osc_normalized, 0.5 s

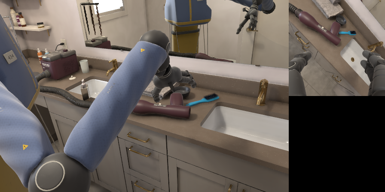R 788 -173 271, 37 56 -74, 92 -10 38, 142, tips 0 -83 176, 15 81 178, -15 81 178. Camera 531 -1029 709, 13 88 -45, 98 -19 -9

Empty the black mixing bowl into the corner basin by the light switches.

[0.358, 0.608, -0.181, -0.015, 0.159, 0.106, -0.86, 0.000, 0.000, 0.000, 0.000, 0.000, 0.000, 0.000, 0.000, 0.000]
